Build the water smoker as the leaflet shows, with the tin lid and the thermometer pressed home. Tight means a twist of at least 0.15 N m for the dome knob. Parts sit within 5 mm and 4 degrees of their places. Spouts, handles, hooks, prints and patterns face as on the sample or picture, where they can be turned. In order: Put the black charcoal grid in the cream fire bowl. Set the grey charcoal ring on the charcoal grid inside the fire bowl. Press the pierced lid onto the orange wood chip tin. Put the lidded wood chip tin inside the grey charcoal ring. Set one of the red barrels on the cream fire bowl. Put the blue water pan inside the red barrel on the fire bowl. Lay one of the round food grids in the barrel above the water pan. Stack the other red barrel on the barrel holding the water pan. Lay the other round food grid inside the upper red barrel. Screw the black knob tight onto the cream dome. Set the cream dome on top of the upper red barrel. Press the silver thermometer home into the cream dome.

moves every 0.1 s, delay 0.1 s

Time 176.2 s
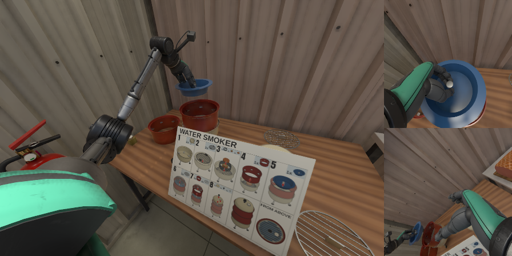C534 R580510297447517583585517550096t515488623i521606624m504606625r487607622l472604602e616551186 L501543404539592500498500400014t515469624i523440625m506440625r490458556l478458551e436548324 E535526

L504537502500509499500
L498529501500506499500
L498518500500503500500
L500509499501502500500
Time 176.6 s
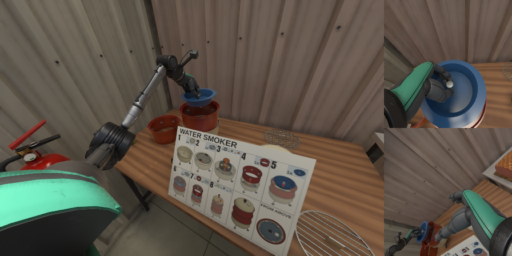C534 R580510297447517583585517550096t515488623i521606624m504606625r487607622l472604602e616551185 L503557405539592495486500401014t515469624i523440625m506440625r490458556l478458551e437553323 E535526

L500503499t501480493r500499500
L499500500
hold
hold
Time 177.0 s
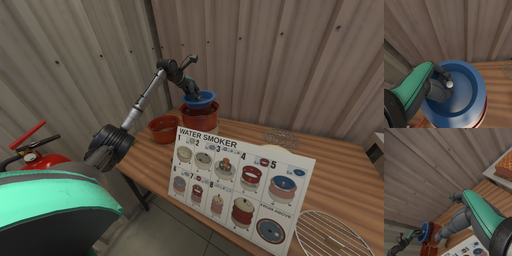C534 R580510297447517583585517550096t515488623i521606624m504606625r487607622l472604602e616551186 L503559405539592495485501401014t514468624i523440625m506440625r490457556l478458551e435555322 E535526

hold
L500508499
L499518499
L499525499
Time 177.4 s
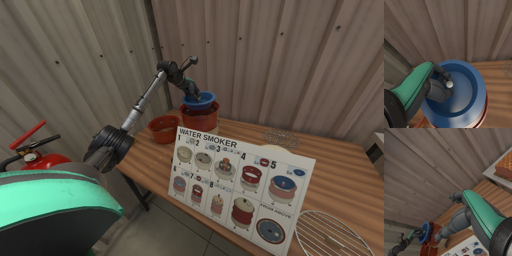C534 R580510297447517583585517550096t515488623i521606624m504606625r487607622l472604602e616551186 L503562405539592495485501401014t514468624i523440625m506440625r490457556l478458551e435556322 E535526

L500527500
L500529500500500501500e493508495
L500528500
L500525500
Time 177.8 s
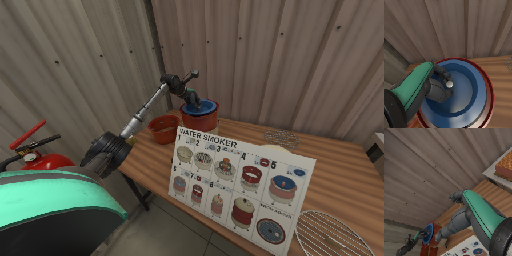C534 R580510297447517583585517550096t515488623i521606624m504606625r487607622l472604602e616551185 L503574405538592495485501401014t514468624i523440625m506440625r490457556l478458551e432560320 E535526

L500521499
L500514499
L500508500
L500503500
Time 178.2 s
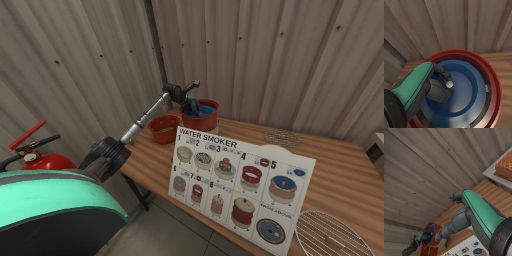C534 R580510297447517583585517550096t515488623i521606624m504606625r487607622l472604602e616551185 L503583405538592495485501401014t514468624i523440625m506440625r490457556l478458551e431563318 E535526

hold
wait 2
L500499500
hold
hold
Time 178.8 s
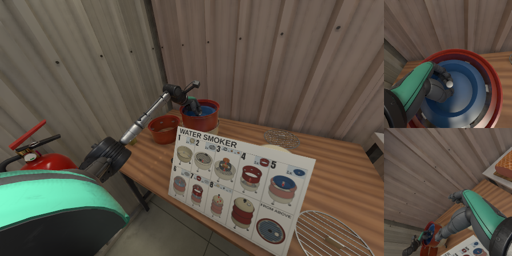C534 R580510297447517583585517550096t515488623i521606624m504606625r487607622l472604602e616551186 L503583405538592495485501401014t514468624i523440625m506440625r490457556l478458551e431563318 E535526

L500500500
L500499500
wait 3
Lt501486496i499507498m500507497
Lt500496499i500502499m500502499
Lt500501500i500499500m500499500
Lt500501500i500499500m500499500
Lt500502500i500498500m500498500
Lt500502500i500498500m500498500
Lt500504500i500495500m500494500r500501502l500501501
Lm500495500r500503503l501502503
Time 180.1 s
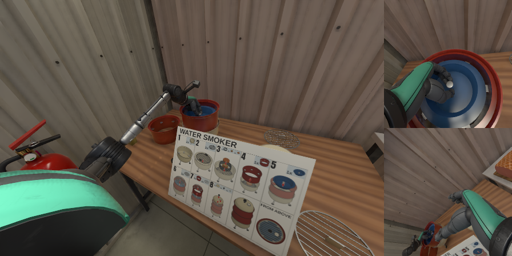C534 R580510297447517583585517550096t515488623i521606624m504606625r487607622l472604602e616551186 L503583405538592495485501401020t514472624i524437625m506437626r490457556l478458551e431563318 E535526

Lt501501500r500502506l501503504
Lr500500504l501501505
Lr500500503
Lr500500502l500500503
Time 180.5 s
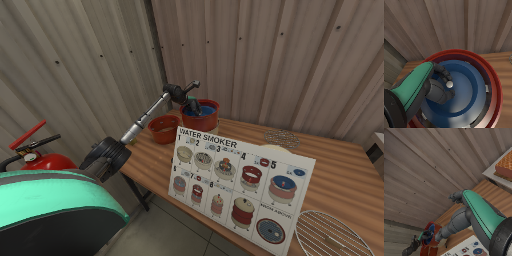C534 R580510297447517583585517550096t515488623i521606624m504606625r487607622l472604602e616551186 L503583405538592495485501401026t515474624i524433626m506432626r490459562l479461556e431563318 E535526

Lr500500502
Lr500500502l500500502
Lr500500502
R500498500 Lr500500502
R500493499500501500500 L500495499
R500489499500503500500 L500491499r500501501
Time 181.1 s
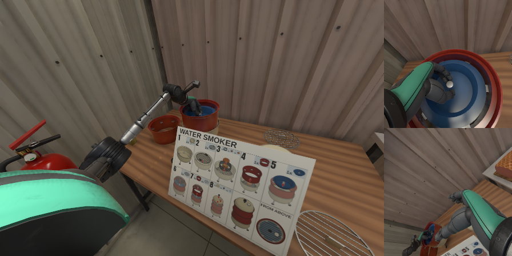C534 R580509297447517583585517550096t515488623i521606624m504606625r487607622l472604602e616551186 L503583405538592495485501401026t515474624i524433626m506432626r490459565l478461559e431563318 E535526

R501488497500504500500 L500487500500501500500
R504489495500504500500 L500486500500502501500
R511491490500505500500 L500481499
R519493484500506500500 L501475498501502501500t500497500i500503500m500503500
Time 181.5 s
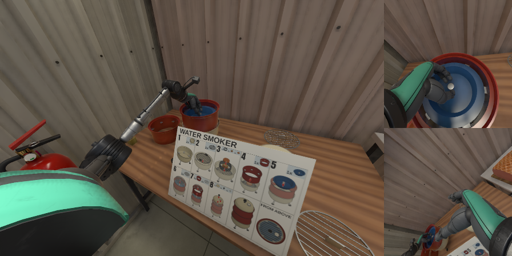C534 R581505296452517586587517546096t515488623i521606624m504606625r487607622l472604602e616548188 L503578405538593494483501401026t515474624i524433626m506432626r490460566l478461559e432562319 E535526

R527496477500508500500 L506467495501503502500t500496499i500503499m500503499
R532497472500510500500 L512465491501504502500t501489498i499506499m500506498r500499498l501500498
R528498475500509500500 L517474489501503502500t500498500i500502500m500502500r500499500l501500500
R522499481500507500500 L518485488501503502500t501493498i499504499m500504499r500500499l501500499
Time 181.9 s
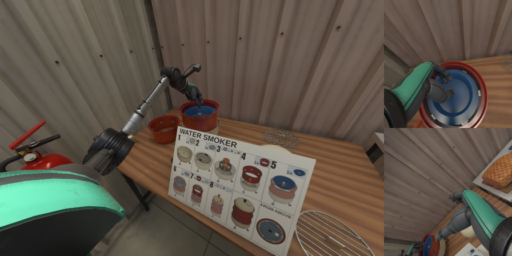C534 R593503287462517591592517535096t515488623i521606624m504606625r487607622l472604602e615545175 L506565403535593494479502402018t515469623i524436625m506436625r490460566l478461559e435557322 E535526

R519500485500506500500 L519491488t499505501i500498500m500498501r500500501l500500501
R518500485500505500500e488487470 L519492488500502501500
R520500482500506500500e494512488 L523494485501503501500i501497501
R526501478500507500500e498534505 L529495481501503501500t500502501
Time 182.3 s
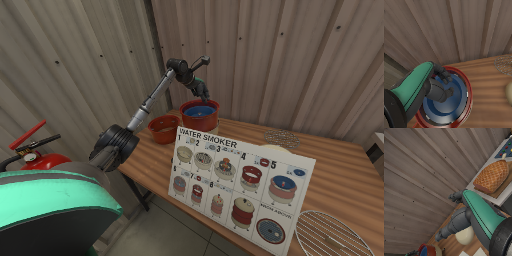C534 R602503279471517594595517526096t515488623i521606624m504606625r487607622l472604602e611539160 L514560398533594494476502403017t515469624i523437625m506436625r490460566l479461559e440556323 E535526

R531502475500509500500 L533499479501503502500
R536501472500510500500 L538499477501504502500
R538501468500511500500 L541499474501504502500
R540502466500512500500 L542499472501504502500
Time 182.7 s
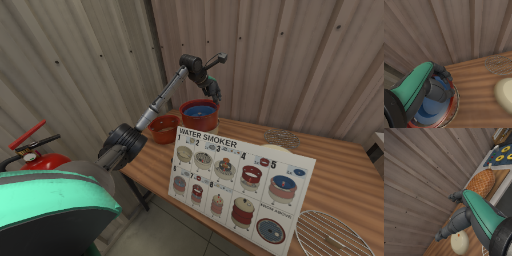C534 R615503269483517597598516515096t515488623i521606624m504606625r487607622l472604602e609554163 L528558389530595494471503404020t515471624i524436625m506436625r490460566l479461559e446556324 E535526

R540503467500512500500 L543500472501504502500e525498501
R538505469500512501500 L544500472501504502500e526497500
R533509473500511501500 L543501472501504502500e528497499
R521514483500509500500 L542500470501504502500
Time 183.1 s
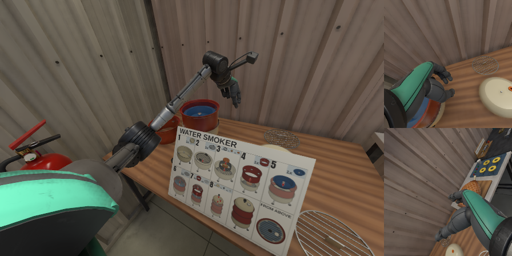C534 R633504255500517599599517498096t515488623i521606624m504606625r487607622l472604602e606565164 L547558377527596494465504406020t515471624i524436625m506436625r490460566l479461559e457556324 E535526

R510516492500507500500 L541500469501504502500
R503511498500504500500 L538501466501504502500
R500504500 L534501463501504502500
L530500459502504502500
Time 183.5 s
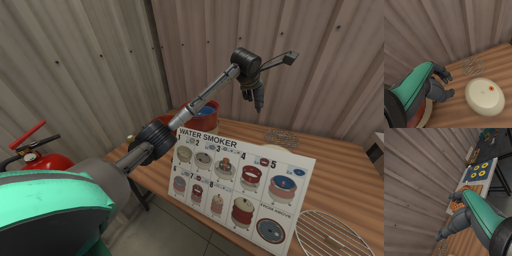C534 R639509250509517598598517488096t515488623i521606624m504606625r487607622l472604602e602571164 L564558363523597494459504409020t515471624i524436625m506436625r490460566l479461559e470555323 E535526

L526501456501504502500
L522501453501504502500
L518502452501504502500e515500494
L514502451501504502500
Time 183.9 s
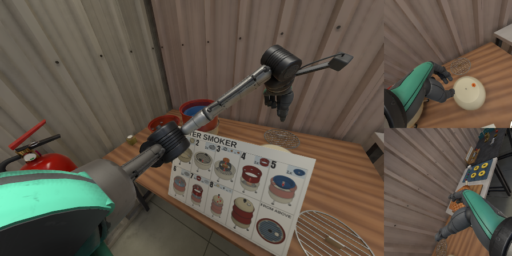C534 R639509250510517598598517488096t515488623i521606624m504606625r487607622l472604602e602571164 L576559344520598495454505411020t515471624i524436625m506436625r490460566l479461559e479555319 E535526

L511501450501504503500
L511501449501504503500e512490497
L511501450501504503500e509477502
L510501450501504502500e509471502
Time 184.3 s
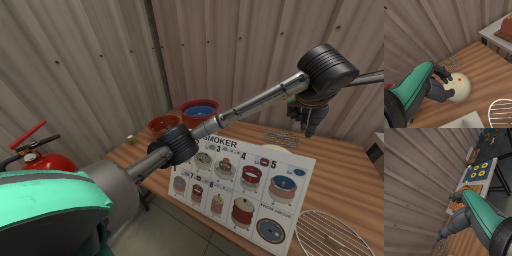C534 R639509250510517598598517488096t515488623i521606624m504606625r487607622l472604602e602571164 L581560322517599496449505414020t515471624i524436625m506436625r490460566l479461559e485554317 E535526

L510502450500504502500e513470498
L511503450500504503500e516472494
L511507451500504503500e521483489
L510514453501505503500e522497486
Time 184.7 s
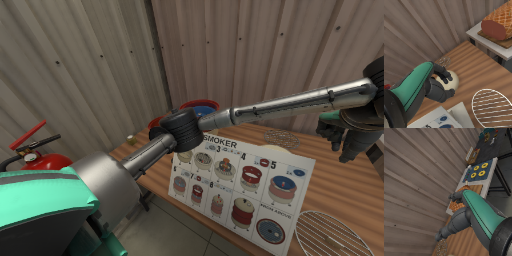C534 R639510251510517598598517488096t515488623i521606624m504606625r487607622l472604602e602572164 L586561300513599497444505418020t515471624i524436625m506436625r490460566l479461559e491542317 E535526

L509523457501505503500e521506485
L508533465501505503500
L506541474501505503500
L504546484501505503500
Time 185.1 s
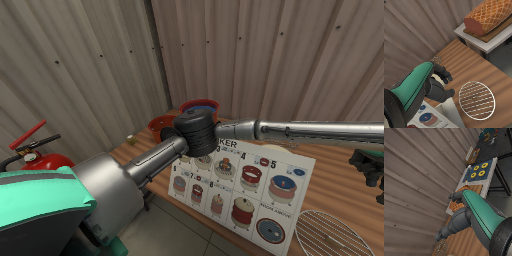C534 R639510250510517598598517488096t515488623i521606624m504606625r487607622l472604602e602571164 L589570282508600498438504422020t515471624i524436625m506436625r490460566l479461559e499543310 E535526

L502549492501504502500
L501551498501503502500e496518498
L500551500501503502500e496517498
L500549500501504502500e495523496
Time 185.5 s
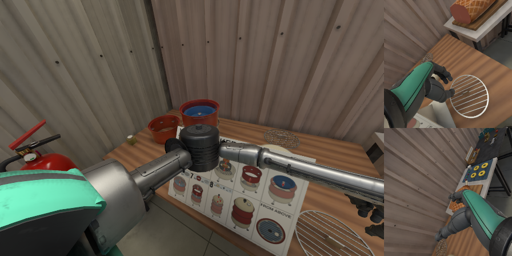C534 R639510250510517598598517488096t515488623i521606624m504606625r487607622l472604602e602571164 L591592277504600500433502426020t515471624i524436625m506436625r490460566l479461559e500552308 E535526

L500545500501504502500
L500533500
L499522500500501501500
L500512500500501500500
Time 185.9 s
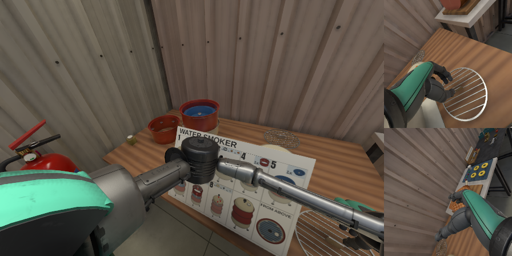C534 R639510250509517598598517488096t515488623i521606624m504606625r487607622l472604602e602572164 L591610277501600501429501429020t515471624i524436625m506436625r490460566l479461559e499560306 E535526

L500505500
L500501501
hold
hold
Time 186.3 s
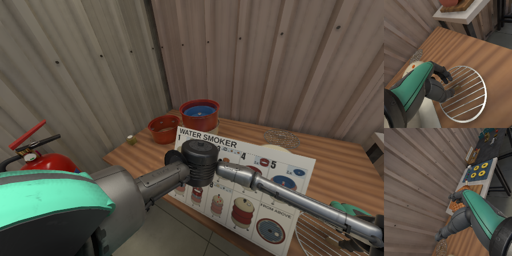C534 R639510250510517598598517488096t515488623i521606624m504606625r487607622l472604602e602572164 L591614277501600501429501430020t515471624i524436625m506436625r490460566l479461559e498562306 E535526

L499501500
L499507501
L498514502t500497500i500503500m500503500
L498516502t500494500i500505500m500505500
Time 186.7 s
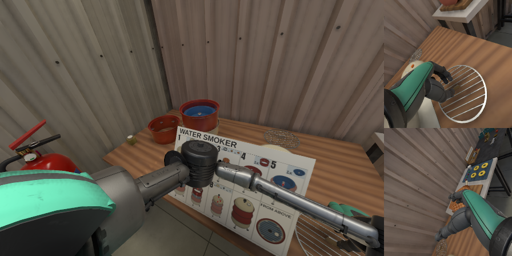C534 R639510250510517598598517488096t515488623i521606624m504606625r487607622l472604602e602572164 L590616277501600501429501430020t515471624i524436625m506436625r490460566l479461559e498562306 E535526

L499515501500501500500i500505500m500505500
L500512500t500495500i500505500m500505500
L500508500t500495500i500505500m500505500
L500504499t500495500i500505500m500505500
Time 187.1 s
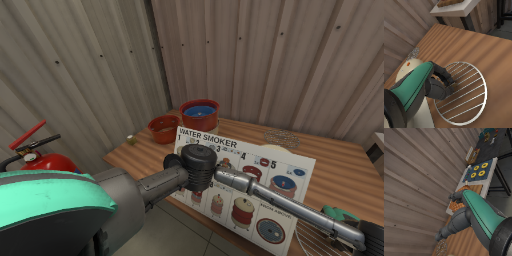C534 R639510250509517598598517488096t515488623i521606624m504606625r487607622l472604602e602572164 L590622278501600501428501431008t515464625i524442626m506442625r490460566l479461559e497565305 E535526

Lt500495500i500506500m500505500
Lt500495500i500506500m500505500
Lt501493497i499503498m500503498r500500499
Lt502485493i497506496m500506496r500500497l500500498
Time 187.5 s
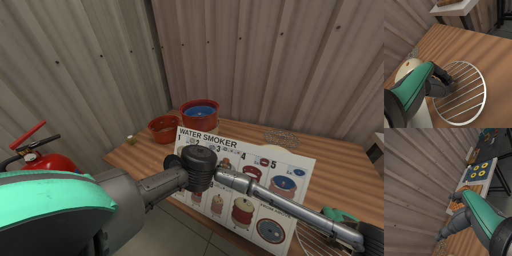C534 R639510250510517598598517488096t515488623i521606624m504606625r487607622l472604602e602572164 L590623278501600501428501431000t515461625i525447626m506446626r490460566l479461559e497566305 E535526

Lt502478490i497508495m499508494l501500497
Lt502480491r500500497
L500496500t502481492i498510496r500500497l501499498
L500491500l500500498e501494502
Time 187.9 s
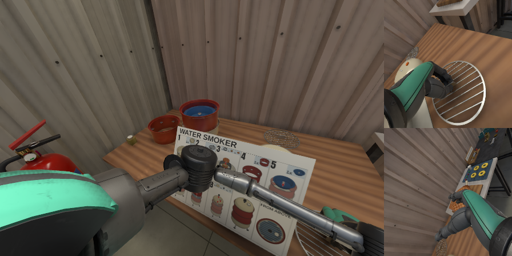C534 R639510250509517598598517488096t515488623i521606624m504606625r487607622l472604602e602572164 L590623278501600501428501431000t515459624i524446625m506446624r490460562l479461556e497566304 E535526

L499483500r500500497l500500498e502490504
L500474500500499500500
L500463500r500499497l500499498
L500454500
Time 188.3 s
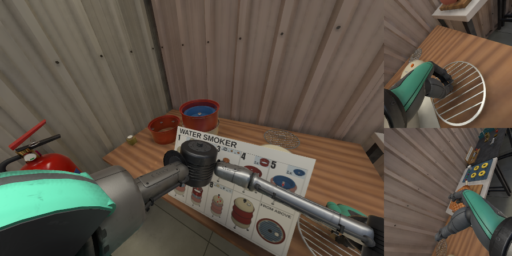C534 R639510251509517598598517488096t515488623i521606624m504606625r487607622l472604602e602572164 L590614278501600500429501430000t515459624i524446625m505446624r490460559l479460554e497562306 E535526

L500449500e504478506
L500447500r500499498l500499498e506476504
L500447499500499500500e506477502
L500447499e507477501
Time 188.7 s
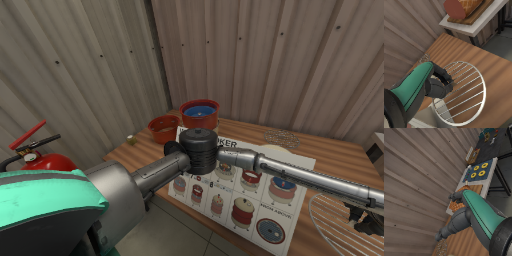C534 R639510251510517598598517488096t515488623i521606624m504606625r487607622l472604602e602572164 L590590278501600501429501429000t515459624i523446625m505446624r490458557l478459552e500552308 E535526

L500447499r499499499e507476500
L500447500e506469500
L500447500e504455501
L499447499500499500500e501447500
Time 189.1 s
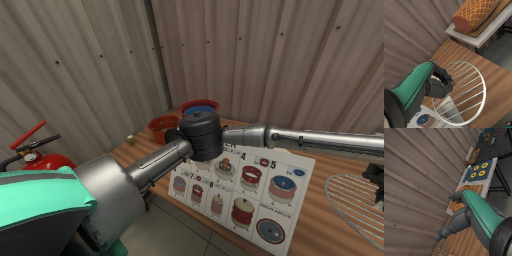C534 R639510251510517598598517488096t515488623i521606624m504606625r487607622l472604602e602572164 L590570278501600500430501429000t515459624i523446625m505446624r490458556l478458551e502543308 E535526

L498447501e498451498
L496447505e493456498
L490452513500499500500e487464502
L485457521e480467506
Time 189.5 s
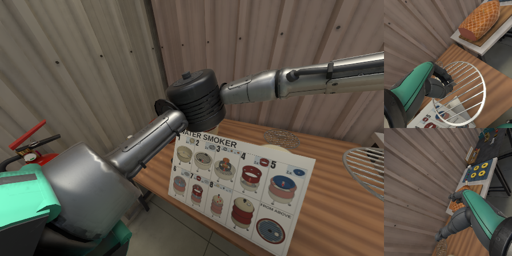C534 R639510250510517598598517488096t515488623i521606624m504606625r487607622l472604602e602572164 L589547279501600501430501428000t515459624i523446625m505446624r490458556l478458551e501522308 E535526

L478469531500499500500e473477513
L474481538500499500500e467489518
L471494541e465503522
L471502543500499500500e464509522
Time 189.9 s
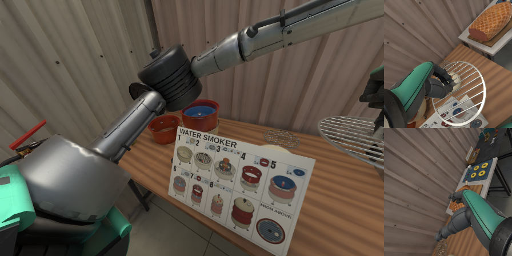C534 R639510251509517598598517488096t515488623i521606624m504606625r487607622l472604602e602572164 L579536294501600501432502427000t515459624i523446625m505446624r490458556l478458551e490512313 E535526

L471506543e462510520
L471507542500499501500
L471507542
L470507542
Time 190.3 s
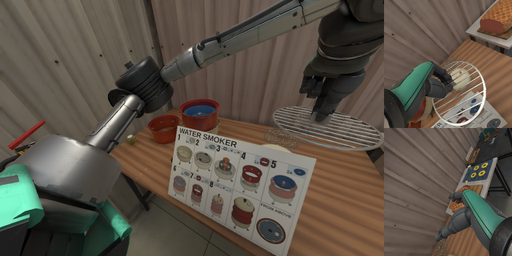C534 R639509250509517598598517488096t515488623i521606624m504606625r487607622l472604602e602571164 L567538312501600501433501426000t515459624i523446625m505446624r490458556l478458551e474515321 E535526

L470506542500499500500
L471507542
L472507542500499501500
L471506542
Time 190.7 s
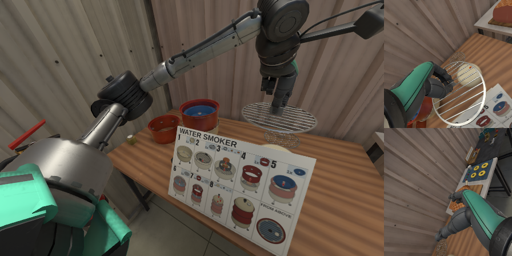C534 R639509250509517598598517488096t515488623i521606624m504606625r487607622l472604602e602571164 L554542331500600500433501425000t515459624i523446625m505446624r490458556l478458551e458522326 E535526

L471507542500499500500
L471507543
L471507543500499500500
L471506542
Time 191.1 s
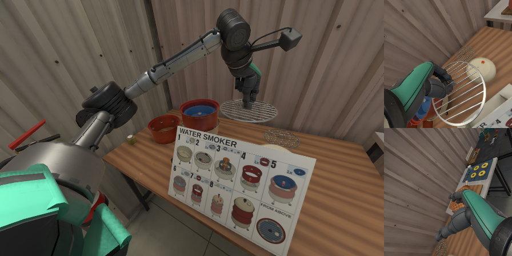C534 R639509250509517598598517488096t515488623i521606624m504606625r487607622l472604602e602571164 L541545350500600500434500425000t515459624i523446625m505446624r490458556l478458551e446527326 E535526

L471506542501499500500e480504497
L471506542e481502496
L471506542500499500500t501482493m500508497r500499500
L471507542500499500500
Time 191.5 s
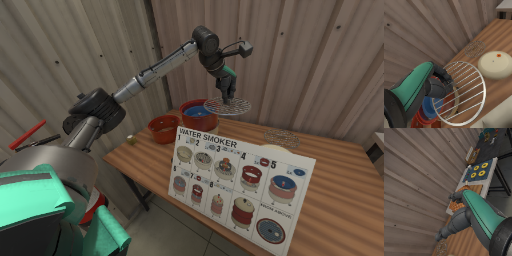C534 R639510250509517598598517488096t515488623i521606624m504606625r487607622l472604602e602572164 L529548368499600501435500424000t515459624i523446625m505446624r490458556l478458551e437529325 E535526

L472507542
L472507542501499500500
L471507542
L471507542500499500500
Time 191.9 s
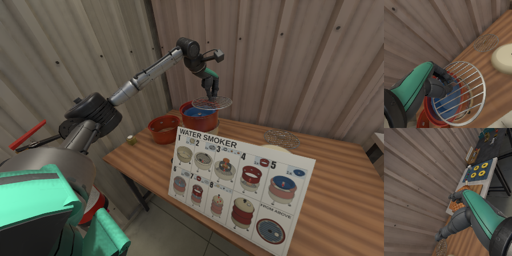C534 R639510251509517598598517488096t515488623i521606624m504606625r487607622l472604602e602572164 L516552387499600500436500423000t515459624i523446625m506446625r490457556l478458551e433532324 E535526

L473509540500499500500e504500501
L477512535501499500500e503498501
L485514523e501502500
L493515510501499500500
